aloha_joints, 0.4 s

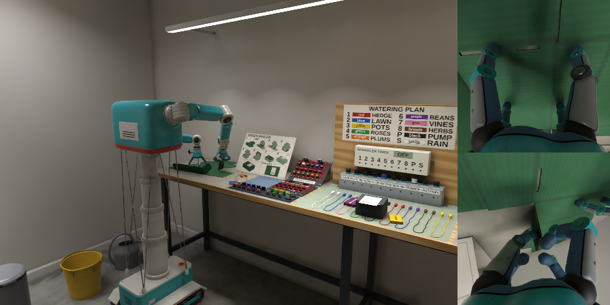R joints 83 30 -119 71 104 -13 2, 571 -103 909, 34 41 -85, 54 65 53, 8, tips 0 -2 124, 20 0 91, 0 19 91, -20 0 91. L joints 52 9 -52 55 -133 83 91, 500 80 862, 0 0 -100, 71 70 0, 126, tips 0 73 123, 73 0 123, 0 -73 123, -73 0 123. Torso joints 590. Base. Camera -1204 -1672 1454, 75 63 -20, 64 -77 -2
[0.908, 0.161, -0.903, 0.956, -2.329, 1.454, 1.580, 1.00, 0.000, 0.073, 0.123, 0.073, 0.000, 0.123, 0.000, -0.073, 0.123, -0.073, 0.000, 0.123, 1.451, 0.523, -2.077, 1.237, 1.816, -0.225, 0.043, 0.06, 0.000, -0.002, 0.124, 0.020, 0.000, 0.091, 0.000, 0.019, 0.091, -0.020, 0.000, 0.091, 0.590, 0.000, 0.000, 0.000]

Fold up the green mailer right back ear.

[0.887, 0.158, -0.907, 0.942, -2.331, 1.416, 1.569, 0.93, 0.000, 0.070, 0.125, 0.062, 0.000, 0.127, 0.000, -0.072, 0.124, -0.071, 0.000, 0.123, 1.447, 0.294, -1.985, 0.947, 1.937, -0.601, -0.047, 0.04, 0.000, 0.001, 0.122, 0.020, 0.000, 0.090, 0.000, 0.020, 0.091, -0.020, 0.000, 0.090, 0.588, 0.000, 0.000, 0.000]
